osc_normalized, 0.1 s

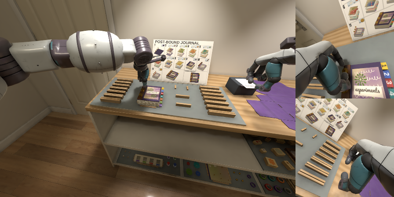R 741 -351 173, 0 0 -100, 100 -1 0, 16, tips 24 33 133, 26 84 136, 9 54 93. L 840 149 65, -4 -4 -100, -91 -40 5, 11, tips 24 -36 133, 26 -81 135, 9 -55 92. Base. Camera 265 16 413, 78 15 -61, 18 -98 0

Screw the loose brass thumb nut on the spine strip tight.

[0.000, 0.000, 0.000, 0.000, 0.000, 0.000, 0.73, 0.000, 0.000, 0.000, 0.000, 0.000, 0.000, 0.000, 0.000, 0.000, -0.005, -0.002, -0.007, -0.002, 0.004, 0.352, 0.82, 0.000, 0.000, 0.000, 0.000, 0.000, 0.000, 0.000, 0.000, 0.000, 0.000, 0.000, 0.000]
